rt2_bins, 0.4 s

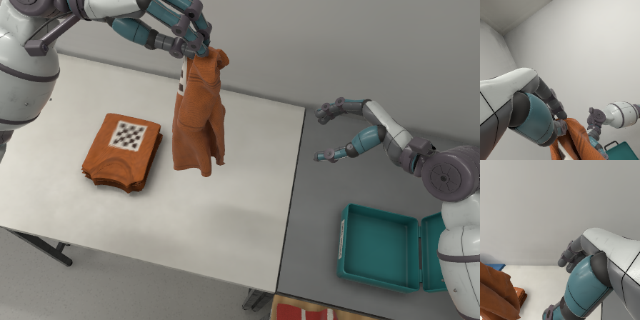R 689 -430 373, 14 79 -60, 98 -18 -1, 79, tips 22 6 154, 29 107 155, 6 105 155. L 709 -171 578, -24 -81 -53, 16 51 -85, 0, tips 23 -53 151, 29 -72 155, 6 -68 153. Base. Camera 295 -201 986, 47 -8 -88, -3 -100 7

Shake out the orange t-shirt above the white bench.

0 134 141 139 159 122 122 101 128 128 128 128 125 128 128 125 128 120 135 126 124 129 82 254 128 128 128 128 128 128 128 128 128 128 128 128
